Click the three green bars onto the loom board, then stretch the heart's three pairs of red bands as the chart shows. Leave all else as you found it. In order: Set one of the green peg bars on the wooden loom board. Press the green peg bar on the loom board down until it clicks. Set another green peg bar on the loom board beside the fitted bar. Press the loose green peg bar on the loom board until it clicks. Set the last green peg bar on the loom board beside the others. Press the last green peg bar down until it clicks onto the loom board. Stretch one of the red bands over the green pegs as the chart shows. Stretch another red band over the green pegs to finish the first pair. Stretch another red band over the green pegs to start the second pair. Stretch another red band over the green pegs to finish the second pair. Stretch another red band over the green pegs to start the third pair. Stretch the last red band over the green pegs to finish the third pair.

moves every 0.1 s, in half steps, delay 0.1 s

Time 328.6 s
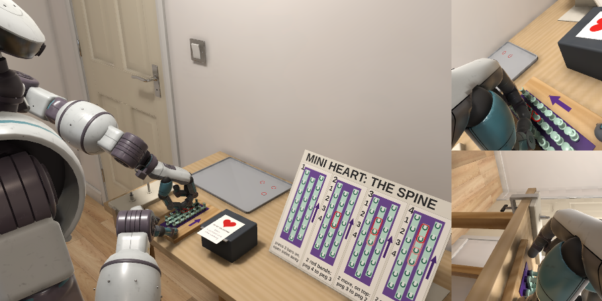C526 R443702539551562560428494569043t513515652i521603653m508555593e438707385 L457699559508600497410506458000t524452633i528438635m509444579e330612601

L501504504499478502500
L502504505499478502500
L504506506499478502500
L504506506499478502500
Rt512500501 L504506508499480504500
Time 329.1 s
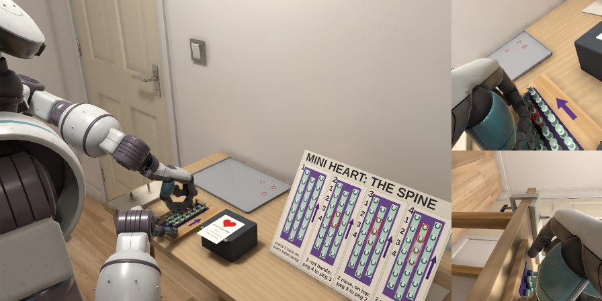C526 R443702538551562560428493569043t513515652i521603653m508555593e438707385 L458699560507600498420504440000t524452633i528438634m509444579e334616601

L506506508499480504500
L509506510499482502500
L512506508502486501500t503482490i503516489
L509506505502492501500t502487493i502510493m500500502
Lt501497497i500498498m500500507
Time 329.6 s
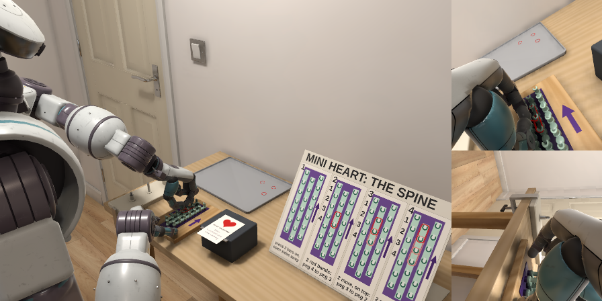C526 R443702539551562560428493569043t513515652i521603653m508555593e438707385 L459699561506600498431503428000t524452633i529438635m509444579e339619601

Lt500503500i498490501m500501513
Rt512500500 Lt500505500i498489501m500502510
Lt501506501i498490502m500500506
Lt500505501i498493501m500500502
Lt500504501
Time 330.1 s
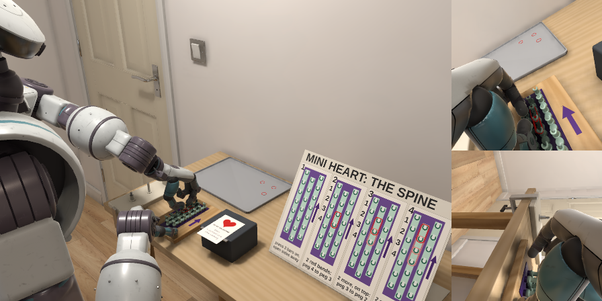C526 R443702539551562560427493568043t513515651i521603653m508555593e438707385 L459699561506600499431503427000t524455632i527427635m509446592e340620601

Li499497501
Lt500501501
Lt501496499i501503499m500500499
L506504502t501491497i501508497m500501496e508494503
Rt512501502i506496500 L508504503t501487495i502512495
L511502504t501491496m500500496
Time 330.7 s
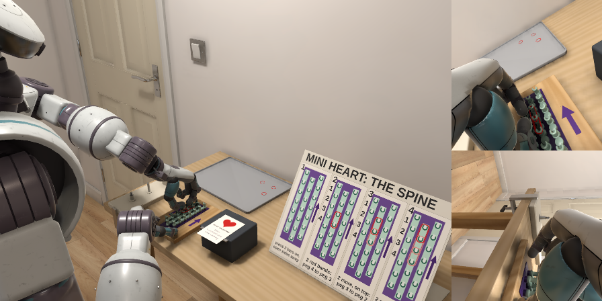C526 R443702539551562560427493568043t513515651i521603653m508555593e438706385 L460699561506600499431503427000t525451631i527430633m509446590e340619601

L509502505t499507503i499496503m500500503
L506498506500504500500m500500503
L506496506500508500500
Lm499499502
Ri505495501 Li500499500
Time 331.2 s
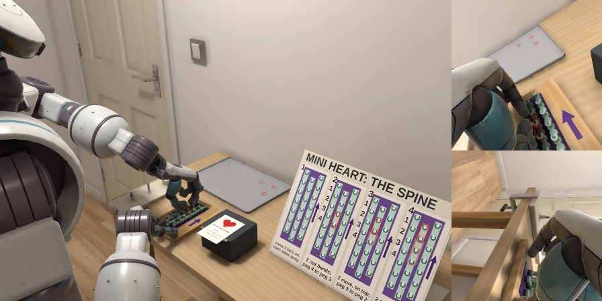C526 R443702539551562559428493569043t513515652i522603653m508555593e437707385 L461699562506600499429504430000t524456633i527428635m509446591e341619602

hold
hold
L526494515497504501500
L555488532497508501500
Rt511500500 L579490546496512499500
L591498555496514499500e551494507
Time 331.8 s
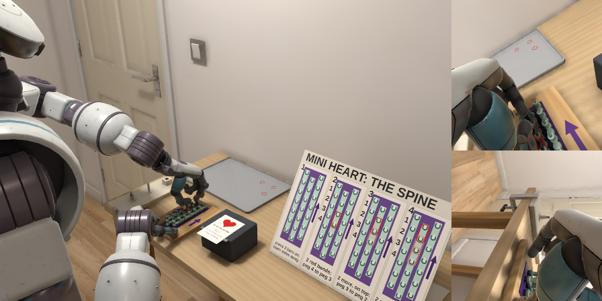C526 R443702539551562560428493569043t513515652i521603653m508555593e437706385 L467697565505600498427502432000t524456633i527427635m508446593e344618602

L597502557496514499500e561494506
L599500557496514499500e560498504
L597502557496514499500e563500501
L597502557497514497500e566500499
L597502557499514497500e569500496
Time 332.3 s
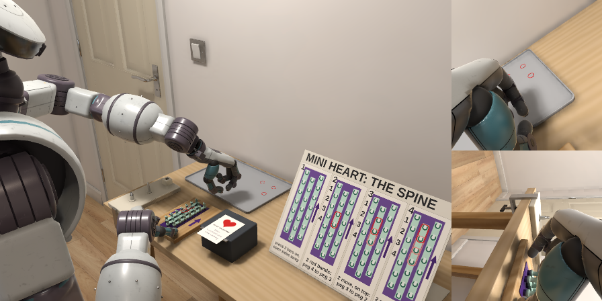C526 R443702539551562560428493569043t513515651i521603653m508555593e438707385 L493697579504600494418500443000t524456633i527427635m508446593e360617603

L597502557499514497500e572500493
L595508556497514497500e575500490
L588520551497514497500e572506487
L562538536e555516487
Rt511501502 L531552521501502498500
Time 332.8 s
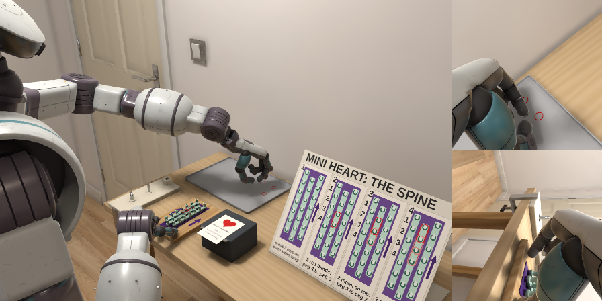C526 R443702539551562560428493569043t513515651i521603653m508555593e438706385 L518698593504599490411499455000t524456633i527427635m508446593e380617601

L511540510
hold
hold
hold
hold
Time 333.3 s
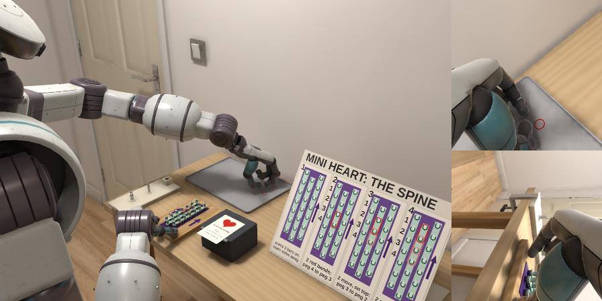C526 R443702539551562560428493569043t513515652i521603653m508555593e437707385 L522705595504599491411500455000t524456633i527427635m508446593e385620599

Ri504496501
L501506503
hold
Rt512500500
hold
Ri505496500
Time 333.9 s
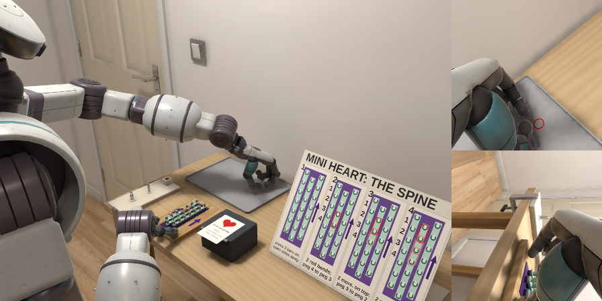C526 R443702538551562560428493569043t513516652i521603653m508555593e437707385 L522705595504599491411500455000t524456633i527427635m508446593e385621599

hold
L506508496
L512514485501500496500
L512518485
L504516493501500498500
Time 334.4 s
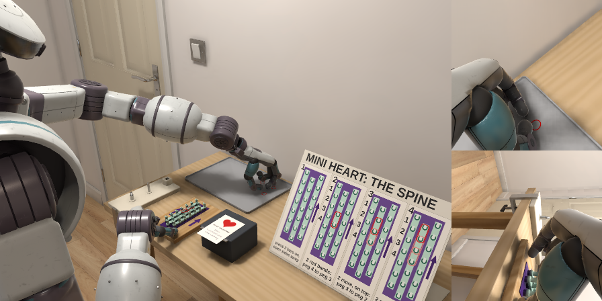C526 R443702539551562560428493569043t513515651i521603653m508555593e438707385 L523706593505599491410501455000t524456633i527427635m508446593e385622599

L501514503
L501514503
L501510503
hold
Ri505495501
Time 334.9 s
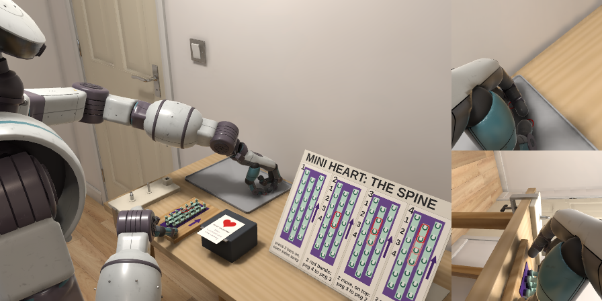C526 R443702539551562560428493569043t513515651i521603653m508555593e438707385 L524709592506599492410502456000t524456633i527427635m508446593e386624598

Rt512501502
hold
hold
Rt512501501 L501506503
Lt501501501
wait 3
L502508501t500501501
Ri506495501
Rt512500501
hold
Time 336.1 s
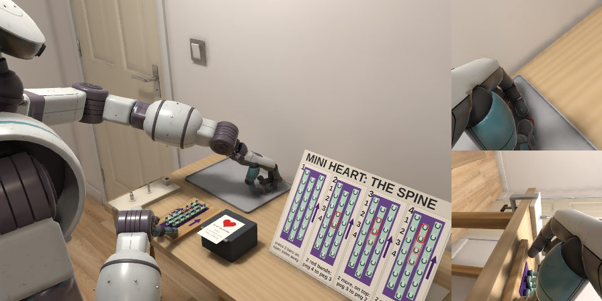C526 R443702539551562560428493569043t513515652i521603653m508555593e438707385 L524709592506599492410502455000t524456633i527427635m508446593e386624598

hold
Lt500498501i500503500
Lt500496500i500505500
L501506503
Lt500496500i500505500
Lt500501500i500505500
hold
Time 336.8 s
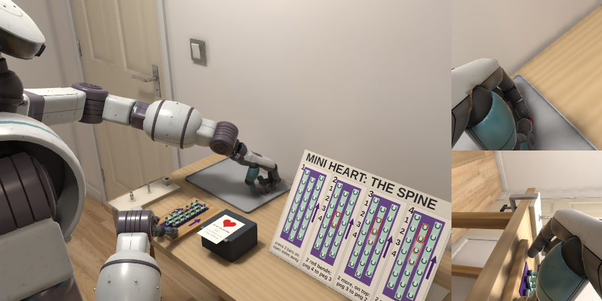C526 R443702539551562560428493569043t513515652i522603653m508555593e438707385 L524709592506599492410502456000t524454633i527432635m508446593e386624598

Li501505499
Lt501496499i501503498
Lt502489496i502508495m501500497
Rt511500500i505496500 Lt503482492i503513491m501501496
Lt503482491i503514491
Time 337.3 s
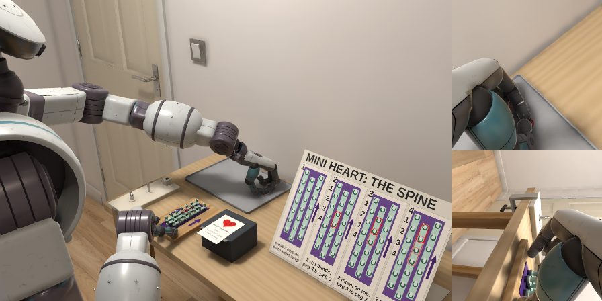C526 R443702539551562560428493569043t513515652i522603653m508555593e438707385 L524709592506599492410502455000t524453632i529438634m508445592e386624598

Lt502483491m500500496
Lt503483491i503514491m500500496
Lm500500496
Lm500500496
L501500503t502486493i502512493m500500496
